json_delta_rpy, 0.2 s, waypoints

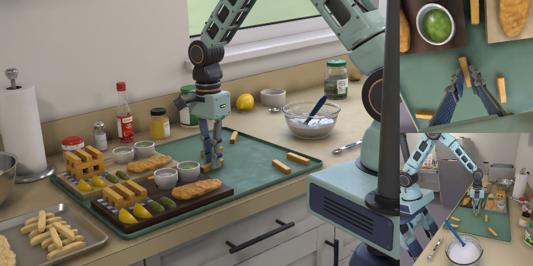R 495 133 30, 0 0 -100, 98 22 0, 14. Base. Camera -625 803 541, 82 -47 -32, -51 -86 -6

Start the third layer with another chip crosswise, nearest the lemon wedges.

{"arm": {"position": {"x": -1.6, "y": 5.3, "z": 25.1}, "rotation": {"roll": 0.0, "pitch": -0.1, "yaw": 0.0}, "grip": 0.09}}
